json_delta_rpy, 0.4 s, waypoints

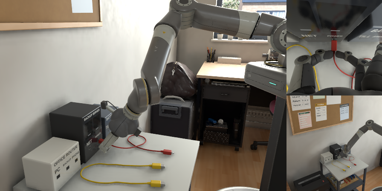R 706 -33 32, 42 -38 -82, -57 -82 9, 5, tips 0 -15 157, 30 125 157, 0 13 160, -30 125 157. Base. Camera 741 753 468, -19 -93 -30, -98 20 1

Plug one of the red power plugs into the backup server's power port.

{"arm": {"position": {"x": 11.4, "y": -11.4, "z": 3.5}, "rotation": {"roll": -0.4, "pitch": -0.6, "yaw": -0.5}, "grip": 0.04, "thumb": {"thumb_x": 0.0, "thumb_y": -1.5, "thumb_z": 3.7}, "index": {"index_x": 0.0, "index_y": 0.0, "index_z": 0.2}, "middle": {"middle_x": 0.0, "middle_y": 0.3, "middle_z": 0.0}, "ring": {"ring_x": 0.0, "ring_y": 1.3, "ring_z": -1.2}}, "base": {"forward": 0.1, "left": 0.0, "turn_left": 0.0}}
